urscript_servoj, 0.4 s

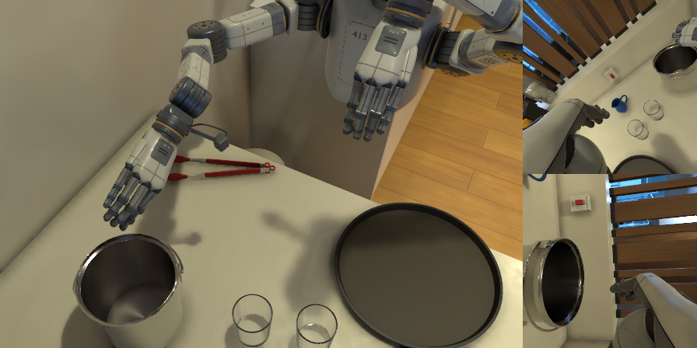R joints 91 34 -74 65 41 -52 -5, 706 -243 286, 53 -52 -67, 81 55 22, 96, tips 15 -12 123, 21 106 124, 4 106 125, -13 107 122, -28 104 102. L joints 137 25 -89 71 97 -98 46, 465 96 472, 0 0 -100, -100 0 0, 96, tips 15 12 123, 21 -106 124, 4 -106 125, -13 -107 122, -28 -104 102. Torso joints 609. Camera 1076 233 1032, -56 -30 -77, -47 88 0
servoj([1.5801, 0.5934, -1.2965, 1.1397, 0.7115, -0.9063, -0.0920]) # right
rq_move(0) # right
set_thumb([0.015, -0.012, 0.123]) # right
set_index([0.021, 0.106, 0.124]) # right
set_middle([0.004, 0.106, 0.125]) # right
set_ring([-0.013, 0.107, 0.122]) # right
set_little([-0.028, 0.104, 0.102]) # right
servoj([2.3996, 0.4438, -1.5562, 1.2393, 1.6987, -1.7109, 0.8066]) # left
rq_move(0) # left
set_thumb([0.015, 0.012, 0.123]) # left
set_index([0.021, -0.106, 0.124]) # left
set_middle([0.004, -0.106, 0.125]) # left
set_ring([-0.013, -0.107, 0.122]) # left
set_little([-0.028, -0.104, 0.102]) # left
set_torso([0.609])

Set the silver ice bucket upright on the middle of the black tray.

servoj([1.5311, 0.5331, -1.2138, 1.0757, 0.7614, -0.9585, 0.2504]) # right
